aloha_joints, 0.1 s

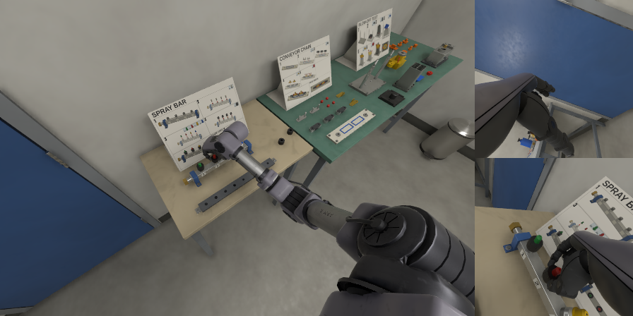R joints 20 20 87 30 -71 -16, 579 -374 936, 0 1 -100, 97 26 0, 12, tips 7 23 123, 21 57 123, 5 44 66, -12 41 58, -27 38 53. L joints -10 24 110 154 41 -161, 502 376 929, 42 55 -72, -89 9 -45, 96, tips 15 12 123, 26 -105 124, 5 -106 125, -16 -106 122, -40 -102 103. Torso joints 554. Base. Head -53 56. Camera 202 -56 1655, 34 -44 -83, -80 -60 0
[-0.172, 0.420, 1.919, 2.690, 0.718, -2.806, 1.00, 0.015, 0.012, 0.123, 0.026, -0.105, 0.124, 0.005, -0.106, 0.125, -0.016, -0.106, 0.122, -0.040, -0.102, 0.103, 0.345, 0.348, 1.512, 0.530, -1.240, -0.284, 0.13, 0.007, 0.023, 0.123, 0.021, 0.057, 0.123, 0.005, 0.044, 0.066, -0.012, 0.041, 0.058, -0.027, 0.038, 0.053, 0.554, 0.000, 0.000, 0.000, -0.923, 0.979]

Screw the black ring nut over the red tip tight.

[-0.168, 0.415, 1.917, 2.688, 0.716, -2.809, 1.00, 0.015, 0.012, 0.123, 0.026, -0.105, 0.124, 0.005, -0.106, 0.125, -0.016, -0.106, 0.122, -0.040, -0.102, 0.103, 0.323, 0.282, 1.540, 0.282, -1.211, -0.001, 0.00, 0.022, 0.060, 0.110, 0.020, 0.031, 0.108, 0.005, 0.044, 0.064, -0.012, 0.042, 0.057, -0.027, 0.039, 0.052, 0.554, 0.000, 0.000, 0.000, -0.923, 0.979]
